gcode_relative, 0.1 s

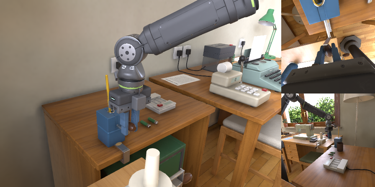R 564 371 850, 0 1 -100, 1 -100 -1, 24. Camera 164 693 1169, 69 -62 -38, -65 -75 4

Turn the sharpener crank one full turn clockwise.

G91 G1 X-0.1 Y-10.1 Z-2.4 A0.0 B0.0 C0.0 S22.4
